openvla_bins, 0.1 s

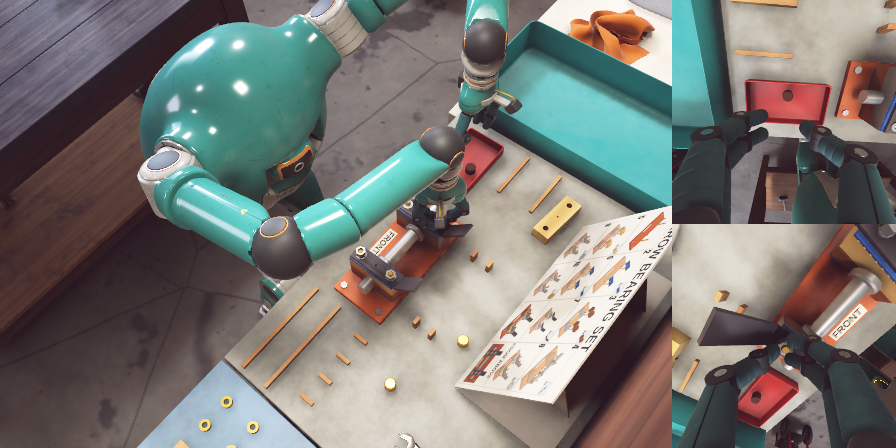R 194 -9 1263, 11 48 87, -99 3 12, 5, tips 0 -13 145, 12 11 146, -12 7 146. L 270 -186 1307, 10 49 87, -65 69 -31, 34, tips 0 26 145, 12 -25 146, -12 -25 147. Base. Camera 1209, -11 -49 -86

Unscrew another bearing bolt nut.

128 128 128 123 108 91 0 128 128 128 128 128 128 128 128 128 128 128 128 128 128 128 68 128 128 128 128 128 128 128 128 128 128 128 128
